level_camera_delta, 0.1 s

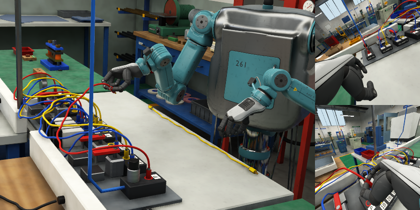R -139 419 1584, -36 68 -64, -87 0 49, 2, tips 19 34 106, 19 57 106, 6 45 63. L 250 482 1360, -15 97 20, 80 0 60, 16, tips 17 -25 106, 17 -69 107, 6 -43 74. Base. Camera 633, 2 28 96, 100 -6 0

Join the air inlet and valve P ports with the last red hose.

R503504498494516505498t501510495i501492496m500500501 L500500500500500500499t500500500i500500500m500500500 B500500500
